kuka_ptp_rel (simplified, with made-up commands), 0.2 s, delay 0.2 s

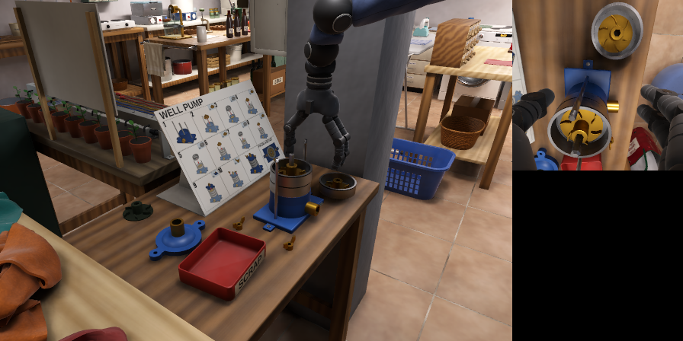R joints 32 132 -47 115 -68 28 -36, 308 -808 152, 0 0 -100, -63 77 0, 119, tips 0 -72 177, 15 70 179, -15 70 178. Torso joints 465. Base. Camera 682 -1 554, -23 -86 -46, -97 26 -1

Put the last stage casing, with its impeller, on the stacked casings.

PTP_REL {A1 2.28, A2 0.75, A3 -6.00, A4 0.21, A5 2.42, A6 -1.89, A7 -2.58}
GRIP(120.1)
